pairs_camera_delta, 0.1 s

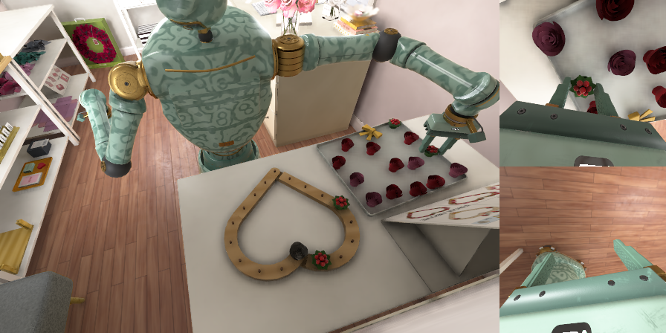R -612 -152 1084, -3 51 86, -51 -75 42, 110. L 580 -55 745, 6 63 77, -97 -14 19, 45. Base. Camera 1398, -6 -64 -77

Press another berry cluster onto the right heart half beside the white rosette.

R: position x=+0 y=+0 z=+0 | L: position x=-8 y=-21 z=-32 rotation rx=+0.0 ry=-0.1 rz=+0.0 grip=-11 | base forward=+0 left=+0 turn_left=+0.0
